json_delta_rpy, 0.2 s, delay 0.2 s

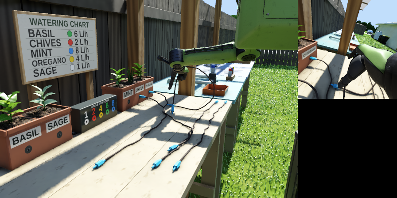R 375 -612 131, 26 -36 -90, -30 -91 28, 63, tips 15 -9 124, 15 95 126, 6 44 74, -10 41 66. Base. Camera 157 574 370, 28 -92 -26, -96 -29 0

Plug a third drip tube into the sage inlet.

{"arm": {"grip": 0.48, "thumb": {"thumb_x": 0.0, "thumb_y": 9.6, "thumb_z": -1.0}, "index": {"index_x": 0.1, "index_y": -7.0, "index_z": -7.9}}}
